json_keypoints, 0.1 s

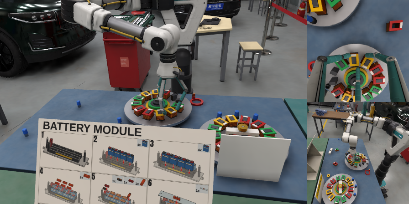R 441 -93 71, 2 0 -100, 4 -100 0, 55, tips 0 -34 199, 29 17 199, -29 17 199. Base. Camera 1269 -119 573, -87 -4 -49, -2 100 -4
{"arm": {"points": [439.2, -93.1, 191.3, 439.6, -55.4, 71.4, 442.8, -129.9, 71.2], "thumb": [0.0, -33.8, 199.0], "index": [29.2, 16.6, 199.2], "middle": [-29.0, 17.0, 199.1]}, "base": [0.0, 0.0, 0.000]}

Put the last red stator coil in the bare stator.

{"arm": {"points": [506.9, -113.6, 195.1, 512.0, -76.1, 75.2, 502.8, -150.6, 75.0], "thumb": [0.0, -34.0, 199.0], "index": [29.5, 16.9, 199.2], "middle": [-29.3, 17.3, 199.1]}, "base": [0.0, -0.1, 0.000]}
